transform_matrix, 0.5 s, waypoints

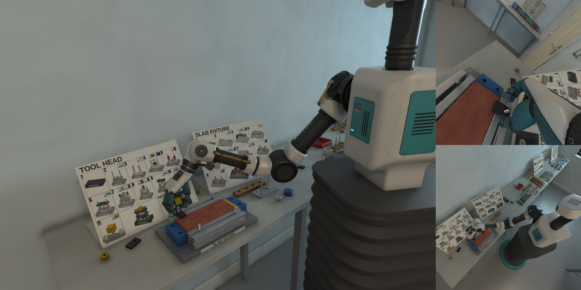R 578 -244 100, 1 1 -100, 86 51 2, 39, tips 15 20 124, 24 74 126, 6 74 125, -10 40 66, -22 39 59. Base. Camera 527 652 664, -11 -93 -35, -99 13 -4
matrix: -0.514 0.857 0.014 0.578 0.858 0.514 0.007 -0.244 -0.001 0.015 -1.000 0.100; gripper: 0.039; thumb: 0.015 0.020 0.124; index: 0.024 0.074 0.126; middle: 0.006 0.074 0.125; ring: -0.010 0.040 0.066; little: -0.022 0.039 0.059
base: 0.000 0.000 0.000

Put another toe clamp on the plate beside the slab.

matrix: -0.209 0.978 0.014 0.595 0.978 0.209 0.006 -0.266 0.003 0.015 -1.000 0.140; thumb: 0.015 0.019 0.124; ring: -0.010 0.040 0.065; little: -0.021 0.039 0.059
